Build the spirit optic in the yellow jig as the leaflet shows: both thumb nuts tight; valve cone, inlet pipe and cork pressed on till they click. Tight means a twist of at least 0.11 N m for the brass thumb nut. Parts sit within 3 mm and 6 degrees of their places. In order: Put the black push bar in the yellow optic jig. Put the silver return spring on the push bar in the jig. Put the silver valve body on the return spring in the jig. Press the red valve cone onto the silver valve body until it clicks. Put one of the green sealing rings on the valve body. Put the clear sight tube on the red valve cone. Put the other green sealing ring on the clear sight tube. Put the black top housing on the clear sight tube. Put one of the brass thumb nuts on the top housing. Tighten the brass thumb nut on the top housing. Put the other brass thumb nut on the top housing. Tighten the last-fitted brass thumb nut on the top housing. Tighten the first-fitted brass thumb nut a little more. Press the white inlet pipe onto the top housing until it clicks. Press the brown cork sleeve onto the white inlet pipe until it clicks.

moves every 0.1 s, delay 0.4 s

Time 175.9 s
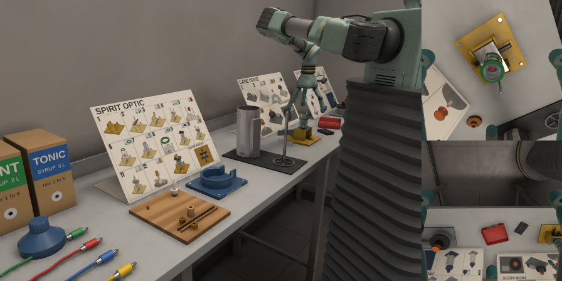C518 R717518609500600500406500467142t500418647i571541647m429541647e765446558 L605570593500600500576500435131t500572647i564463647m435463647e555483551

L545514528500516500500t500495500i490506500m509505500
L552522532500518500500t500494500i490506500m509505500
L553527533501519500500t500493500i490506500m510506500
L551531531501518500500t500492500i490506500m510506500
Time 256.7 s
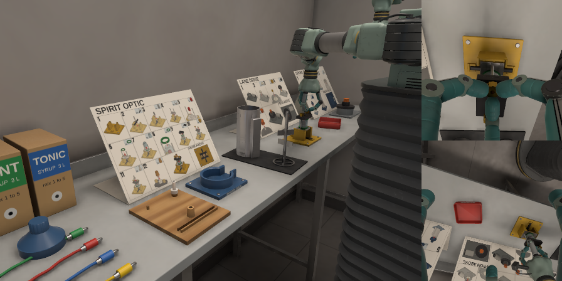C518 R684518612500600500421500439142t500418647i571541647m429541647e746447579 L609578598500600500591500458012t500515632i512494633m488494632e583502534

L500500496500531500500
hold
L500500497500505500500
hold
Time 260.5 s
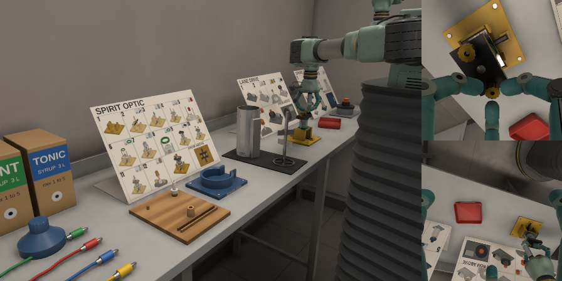C518 R684518612500600500421500439142t500418647i571541647m429541647e746446579 L609578598500600500412500547024t500520632i517490632m483490632e582511533

L500499498500431500500
L500498498500432500500
L500498498500440500500
L500498498500451500500
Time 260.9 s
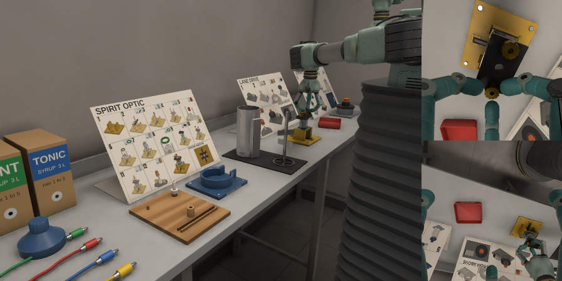C518 R684518612500600500421500439142t500418647i571541647m429541647e746446579 L609578598500600500411500454024t500520632i517490632m483490632e582515532

L500499498500470500500
L500499498500485500500
hold
hold
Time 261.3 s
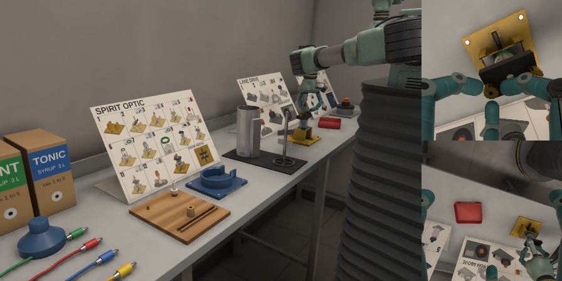C518 R684518612500600500421500439142t500418647i571541647m429541647e746446579 L609578598500600500456500410024t500520632i517490632m483490632e583518532

hold
Lt500495500i496502500m504502500
hold
Lt500495500i496502500m504502500
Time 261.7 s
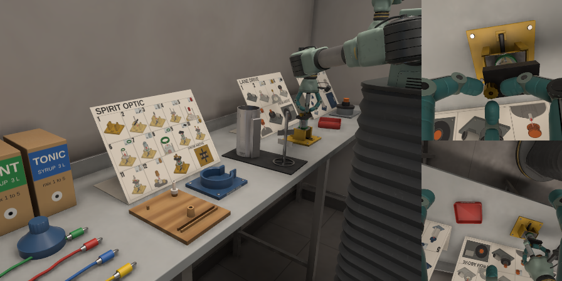C518 R684518612500600500421500439142t500418647i571541647m429541647e746446579 L609578598500600500468500405024t500520632i517490632m483490632e583519532

Lt500496500i496502500m504502500
Lt500496500i496502500m504502500
Lt500501500i499500500m501500500
Lt500499499i497502498m503501498
Lt500498497i495503496m505502496
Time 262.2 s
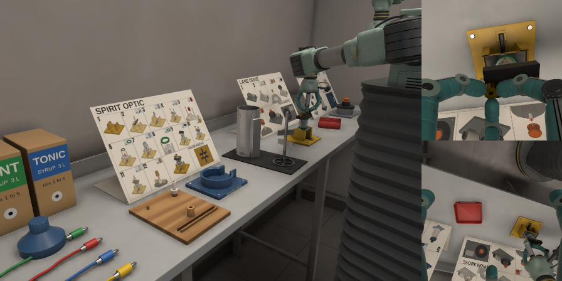C518 R684518612500600500421500439142t500418647i571541647m429541647e746446579 L609578598500600500468500405014t500514632i514492633m487493633e583519532

L500499498500503500500t500498498
L500499498500514500500t500497498m505503497
L500499498500529500500t500497499
L500499498500547500500
L500499498500559500500
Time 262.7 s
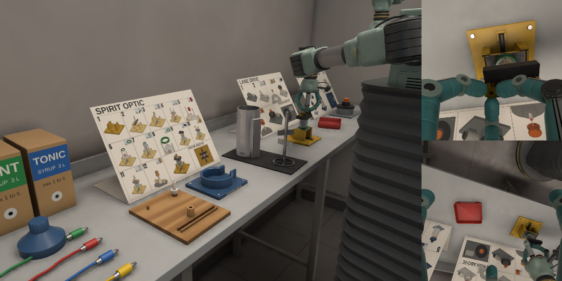C518 R684518612500600500421500439142t500418647i571541647m429541647e746446579 L609578598500600500468500405013t500514632i513493633m487493632e583519532

L500499498500566500500m505502497
L500499498501569500500
L500499498501570500500
L500499498500570500500
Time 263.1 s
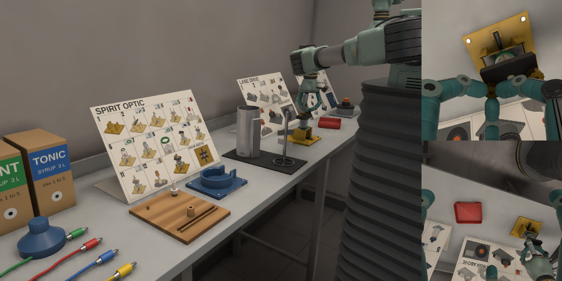C518 R684518612500600500421500439142t500418647i571541647m429541647e746446579 L609578598500600500434500425012t500514632i512493632m487493632e583516533

L500499498500569500500e502494501
L500499498500569500500
L500499497500570500500
L500499497500570500500
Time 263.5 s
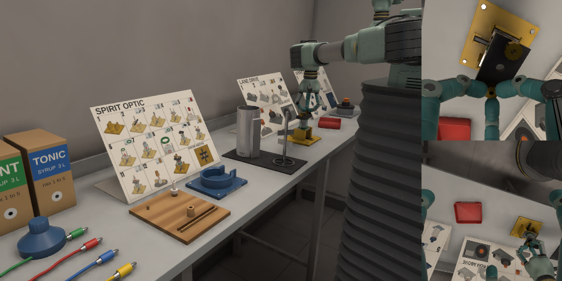C518 R684518612500600500421500439142t500418647i571541647m429541647e746446579 L609578598500600500400500498012t500514632i512493632m487493632e582512533

L500499497500570500500
L500499498500569500500
L500499498500569500500
L500499497500570500500
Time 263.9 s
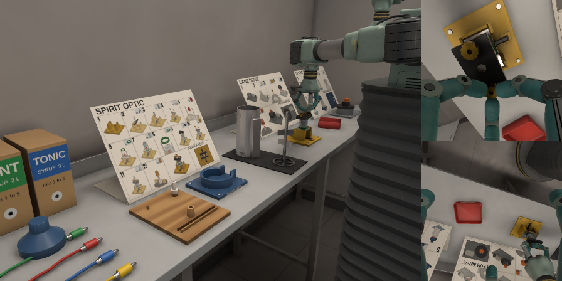C518 R684518612500600500421500439142t500418647i571541647m429541647e746447579 L609578598500600500432500574012t500514632i512493632m487493632e582509533

L500499497500570500500
L500499497500570500500
L499499498500569500500
L499499498500570500500e505498502
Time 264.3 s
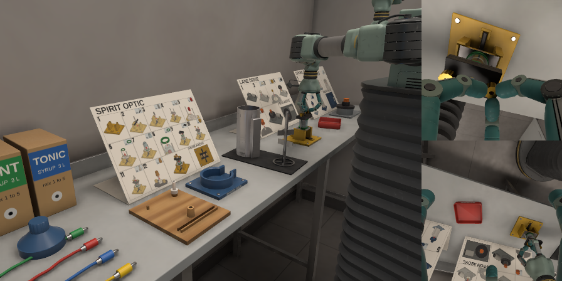C518 R684518612500600500421500439142t500418647i571541647m429541647e746446579 L609578598500600500510500600012t500514632i512493632m487493632e582506534

L499499497500570500500
L499499497500570500500
L499499498500569500500
L499499498500569500500
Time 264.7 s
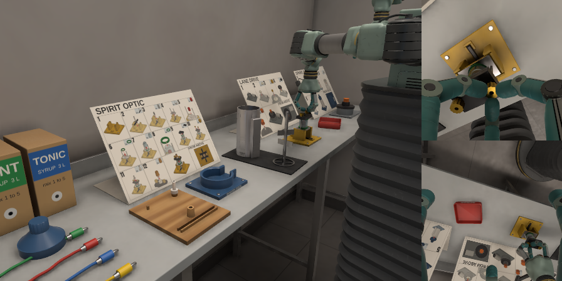C518 R684518612500600500421500439142t500418647i571541647m429541647e746446579 L609578598500600500587500550012t500514632i512493632m487493632e583503534

L499499498500570500500
L500499498500568500500
L500499498500560500500
L500499498500549500500
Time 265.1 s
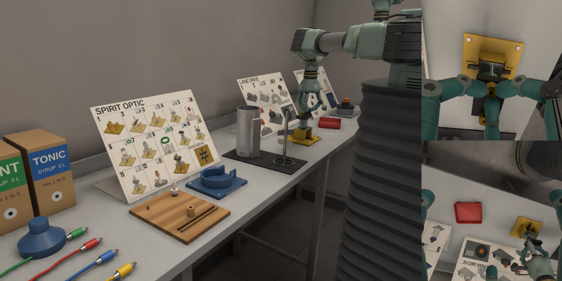C518 R684518612500600500421500439142t500418647i571541647m429541647e746446579 L609578598500600499595500468012t500514632i513493632m488493632e583501534

L500499498500531500500
hold
hold
hold
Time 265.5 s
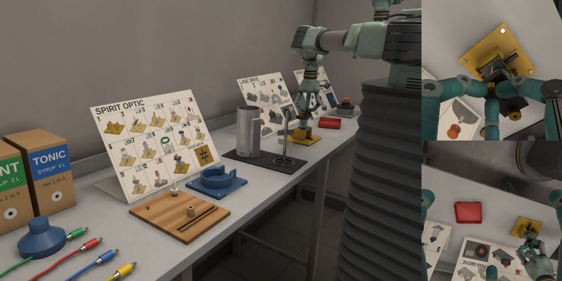C518 R684518612500600500421500439142t500418647i571541647m429541647e746446579 L609578598500600500548500412012t500514632i513493632m488493632e584500535

hold
hold
hold
hold
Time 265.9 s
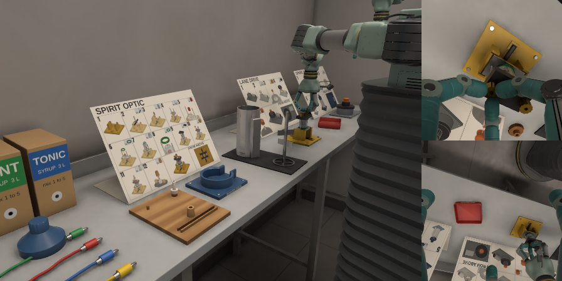C518 R684518612500600500421500439142t500418647i571541647m429541647e746447579 L609578598500600500536500407013t500514632i513493632m487493632e584500535

hold
Lt500498499i498501499m503501498
Lt500501500i499500500m501500500
Lt500502500i501499500m499499500
Lt500503500i503498500m497498500
Lt500504500i504498500m496498500
Lt500504500i504498500m496498500
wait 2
L500498497500493500500m499499500
L500499498500480500500
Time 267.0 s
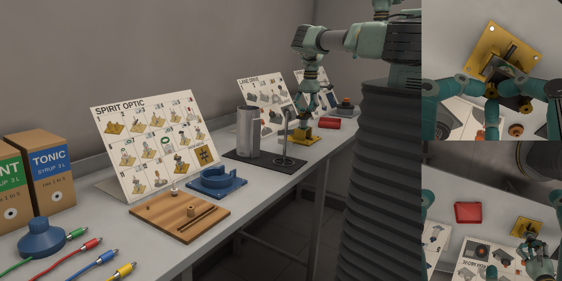C518 R684518612500600500421500439142t500418647i571541647m429541647e746447579 L609578598500600499536500407021t500519632i516491632m484491632e584500535

L500499498500462500500
L500499498501446500500e501510501
L500498498501437500500
L500498498501432500500
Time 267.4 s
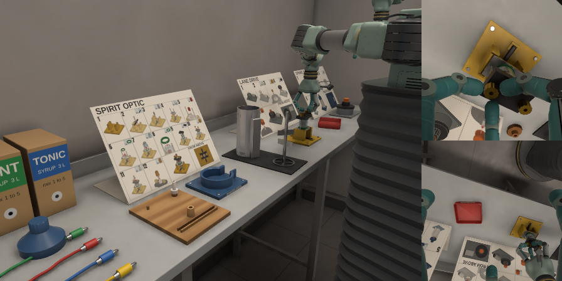C518 R684518612500600500421500439142t500418647i571541647m429541647e746447579 L609578598500600499544500410023t500519632i517490632m483490632e584500535

L500499497500431500500
L500499497500430500500
L500498498500430500500
L499498498501430500500
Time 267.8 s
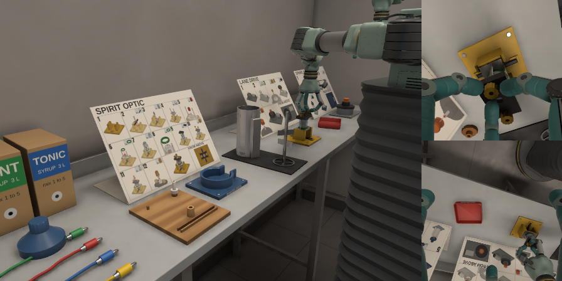C518 R684518612500600500421500439142t500418647i571541647m429541647e746446579 L609578598500600500592500460023t500519632i517490632m482490632e583502534

L500499498501431500500
L500499498500431500500
L500499498500431500500
L500498498500430500500e502511500
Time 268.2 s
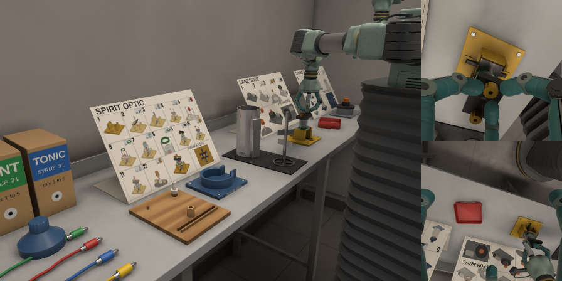C518 R684518612500600500421500439142t500418647i571541647m429541647e746446579 L609578598500600500585500552023t500519632i517490632m482490632e583503534

L500498497500430500500
L500499498500430500500
L500499498500430500500
L500499498500430500500
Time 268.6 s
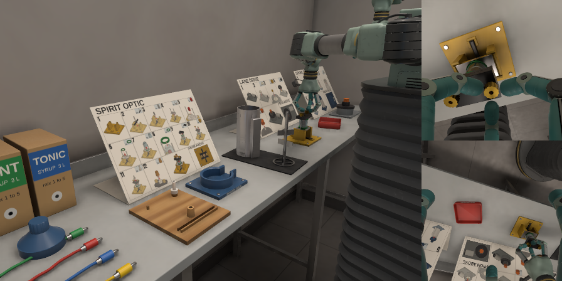C518 R684518612500600500421500439142t500418647i571541647m429541647e746446579 L609578598500600500529500596023t500519632i517490632m482490632e582506534

L500498498500431500500
L500499498500431500500
L500498498500431500500
L500499498500430500500
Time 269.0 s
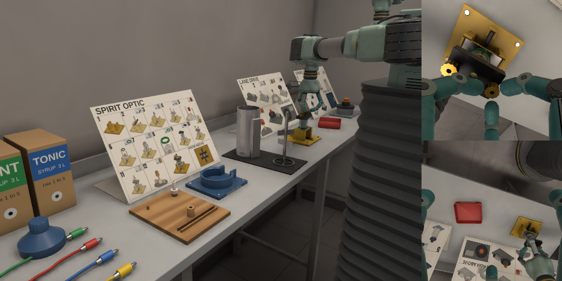C518 R684518612500600500421500439142t500418647i571541647m429541647e746447579 L609578598500600500447500585023t500519632i517490632m482490632e582509533

L500499498500430500500e505513500
L500499498500430500500
L500498498500431501500
L500499498500431501500
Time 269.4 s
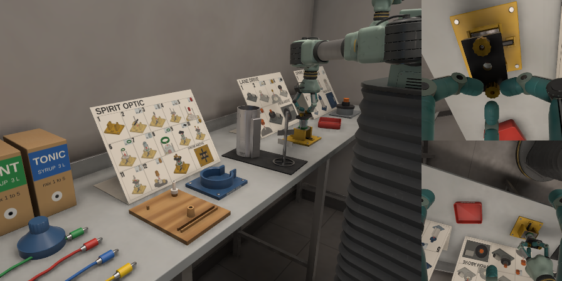C518 R684518612500600500421500439142t500418647i571541647m429541647e746447579 L609578598500600500400500506023t500519632i517490632m482490632e582512533

L500499498500436500500
L500499497500444500500
L500498498500460500500
L500498498500478500500
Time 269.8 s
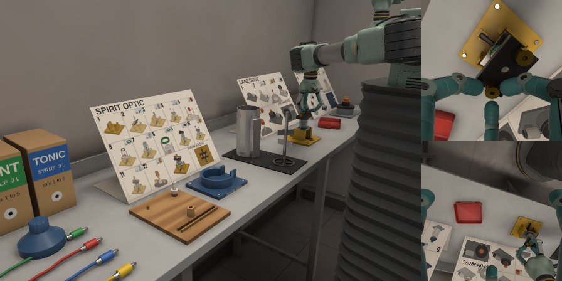C518 R684518612500600500421500439142t500418647i571541647m429541647e746446579 L609578598500600500429499430023t500519632i517490632m482490632e583516533

hold
hold
hold
Lt500496500i497502500m503502500
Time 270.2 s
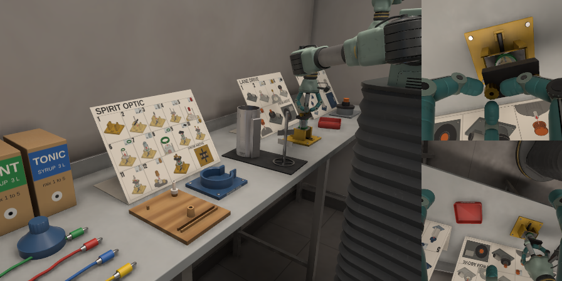C518 R684518612500600500421500439142t500418647i571541647m429541647e746446579 L609578598500600499466499406023t500519632i517490632m482490632e583518532

Li496502500m504502500
Lt500496500i496502500m504502500
Lt500496500i496502500m504502500
Lt500497501i496502500m504503500
Lt500499501i496502500m500501500
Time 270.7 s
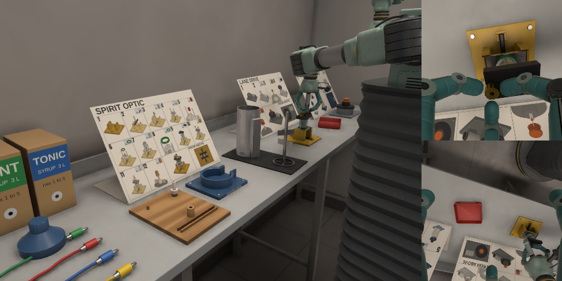C518 R684518612500600500421500439142t500418647i571541647m429541647e746446579 L609578598500600499467499406021t500518632i516491632m484491632e583518532

Lt500500499i499501499m501501499
Lt500498498i497502497m504503497
L499500498500502500500t500497497i496502496m506503496
L499499498501514500500t500497498i496502497
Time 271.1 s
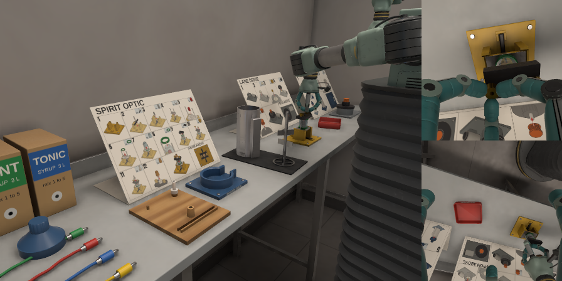C518 R684518612500600500421500439142t500418647i571541647m429541647e746446579 L609578598500600500467499406013t500514633i512493633m487492633e583518532

L499499498501529500500
L500499498500546500500
L500499498500559500500
L500499498500566500500i496503498e502494502
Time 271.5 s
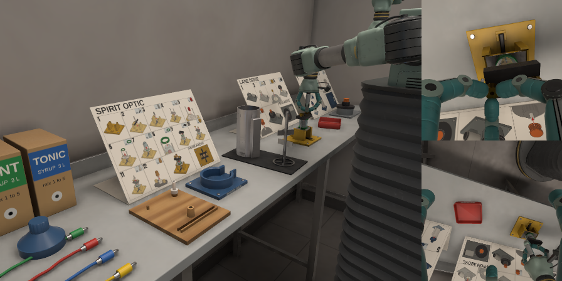C518 R684518612500600500421500439142t500418647i571541647m429541647e746446579 L609578598500600500459500409012t500514632i512493632m487493632e583518532

L500499498500569500500
L500499498500569500500
L500499498500570500500i497503498
L500499499500570500500
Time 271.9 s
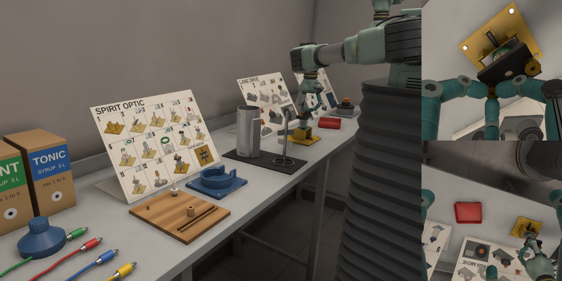C518 R684518612500600500421500439142t500418647i571541647m429541647e746446579 L609578598500600500410500457012t500514632i511493632m487493632e582515533

L500500498500570500500i497504497m506502497
L500500498500569500500
L500500498500569500500t500496498i495505496m507503496
L500500498500570500500
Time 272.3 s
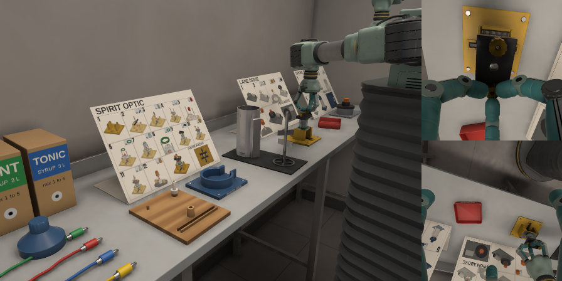C518 R684518612500600500421500439142t500418647i571541647m429541647e746446579 L609578598500600500408500539012t500514632i511493632m487493632e582511533

L501500498500570500500t500495498i494505496m508503496
L501499498500570500500
L501500498500570499500
L501500498500570499500
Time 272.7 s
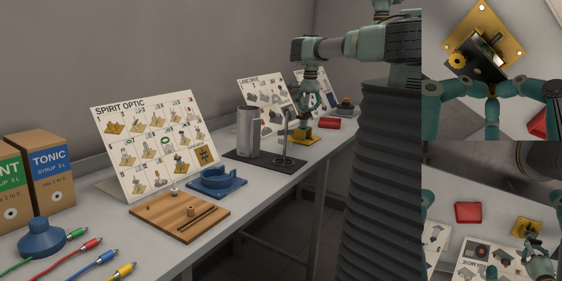C518 R684518612500600500421500439142t500418647i571541647m429541647e746446579 L609578598500600500468500595012t500514632i511493632m487493632e582508533

L500500498500570500500
L500500498500569500500e505499502
L500500497500569500500
L500500497500569500500
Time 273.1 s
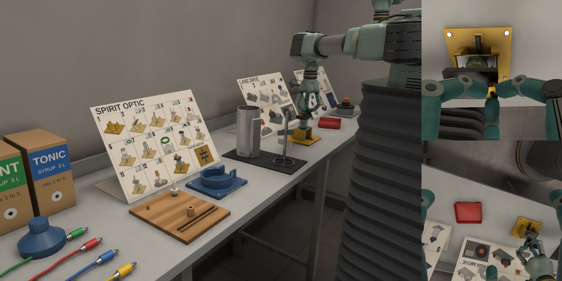C518 R684518612500600500421500439142t500418647i571541647m429541647e746446579 L609578598500600500550500586012t500514632i512493632m487493633e582505534

L500500497500570500500
L500500497500570500500
L500500497500570500500
L500500497500570500500
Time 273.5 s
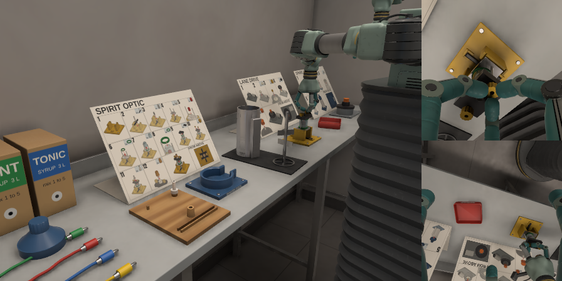C518 R684518612500600500421500439142t500418647i571541647m429541647e746446579 L609578598500600500595500530012t500514632i512493632m487493633e583503534

L500500497500568500500
L500500497500560500500
L500500497500549500500
L499500498500531500500
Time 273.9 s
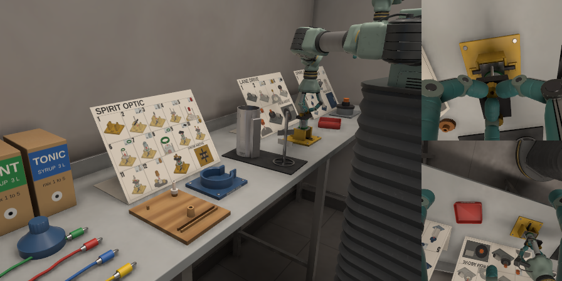C518 R684518612500600500421500439142t500418647i571541647m429541647e746446579 L609578598500600500586500448012t500514632i512493632m487493633e584501535

hold
hold
hold
hold
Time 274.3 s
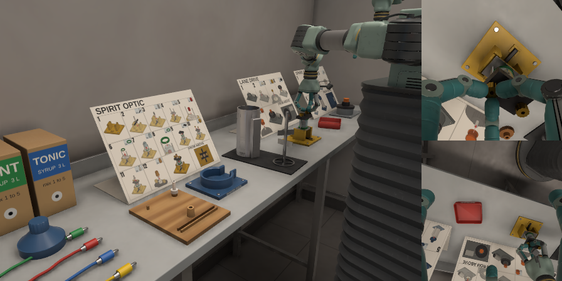C518 R684518612500600500421500439142t500418647i571541647m429541647e746446579 L609578598500600500539500408012t500514632i512493632m487493633e584500535

Lt500498499i497503498m504501498
Lt500499500i499500500m501500500
Lt500502500i501499500m499499500
Lt500503500i503498500m497498500
Lt500505500i504498500m496498500
Li504497500m496498500
Li504498500
L501498497t500501500
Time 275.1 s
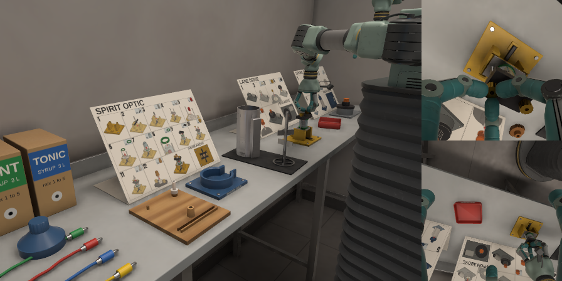C518 R684518612500600500421500439142t500418647i571541647m429541647e746446579 L609578598500600500536500407014t500515632i512493632m487493633e584500535

Lt500501500m499499500
hold
L500498498500493500500
L500499498500479500500
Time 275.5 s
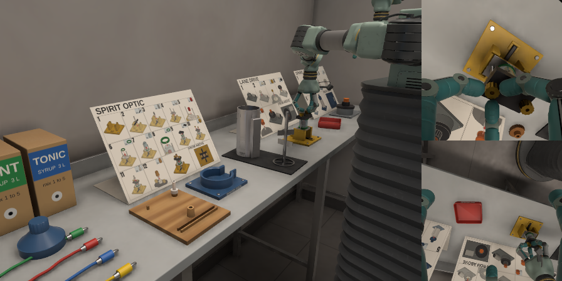C518 R684518612500600500421500439142t500418647i571541647m429541647e746446579 L609579598500600500536500407022t500519632i516490632m483491633e584500535

L500499498500462500500
Re497500502 L500499498500446500500e501509500
L500498498500437500500
L499498498500432500500
